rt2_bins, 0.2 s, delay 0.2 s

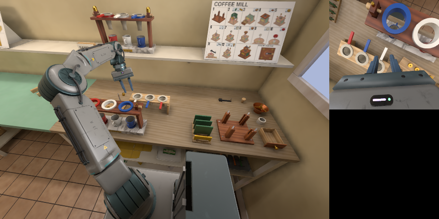R 224 -504 1083, -22 21 -95, 87 48 -9, 32. Base. Head -83 46. Camera -66 70 1533, 8 -69 -72, -99 -12 0

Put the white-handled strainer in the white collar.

0 124 120 122 128 121 101 181 128 128 128 128 128
